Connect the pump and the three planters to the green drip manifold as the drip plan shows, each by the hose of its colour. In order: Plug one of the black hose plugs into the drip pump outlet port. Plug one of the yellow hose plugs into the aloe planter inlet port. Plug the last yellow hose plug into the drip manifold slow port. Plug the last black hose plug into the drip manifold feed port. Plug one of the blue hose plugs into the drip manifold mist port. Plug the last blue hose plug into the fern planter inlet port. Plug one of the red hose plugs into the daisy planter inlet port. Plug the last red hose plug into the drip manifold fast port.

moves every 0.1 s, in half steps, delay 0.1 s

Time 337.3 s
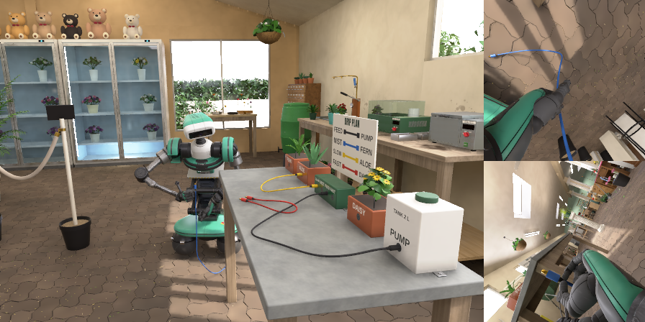C511 R420657791590466473470497405000t518536607i519552609m507545562r489544556l478542550e313642848 L417695789400507495493401513000t565405580i522444584m505443588r488447584l471450573e497676873

R485418465t501512493i502488492e478460494 L516500506
R483408461e478454494 L531500511
R483404461i502488492e479454496 L544500516
R483402461e481454497 L561498520
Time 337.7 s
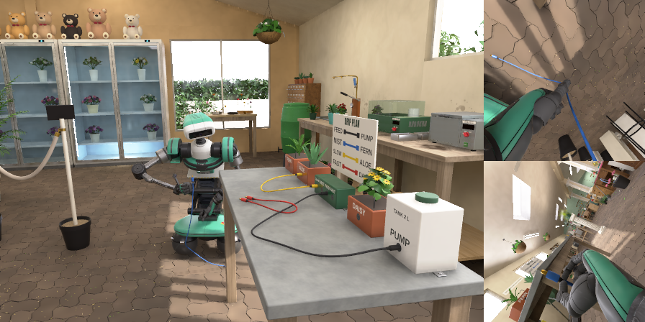C511 R417640784590466473471497404000t518536607i520552609m507545562r489544556l478542550e308634848 L421695790400507495492401513000t565404580i522444584m505443588r488447584l471450573e501675876

R483402460t501513493i502487491e483456496 L575500527
R483400460e485456496 L587498530e542478547
R483402460t501512494i502488492e488458497 L595500533e544476551
R482406462e491460495 L599500534e543472549
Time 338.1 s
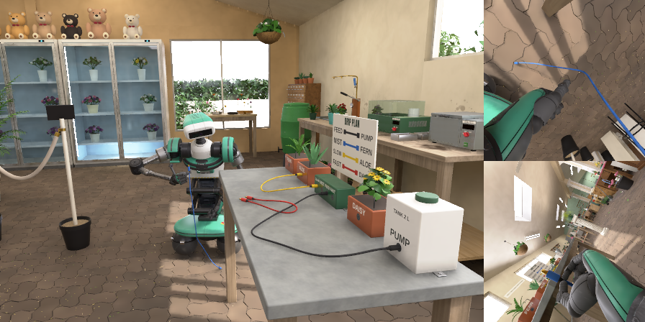C511 R413617774590466474471497404000t518536607i519552609m507545562r489544556l478542550e305625847 L440695797400507495492401513000t565404580i522444584m505443588r488447584l471450573e510671885

R483414466e493462494 L597500533e539470546
R487424469 L586498528e530472539
R489436474500502500500 L572498526e522476532
R492452482t501512493 L552500519
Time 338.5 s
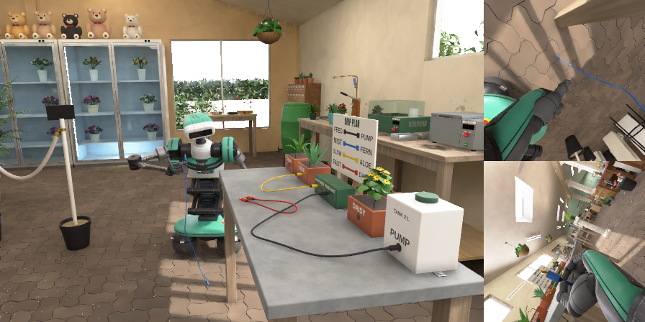C511 R411603768590466474471497404000t518536607i519552609m507545562r489544556l478542550e304617846 L456695802400507495492401513000t565404580i522444584m505443588r488447584l471450573e517665894

R493468488 L533500512
R495484493 L516500506
Rt501513493i502487491
Rt502516491i503485489 L500498500
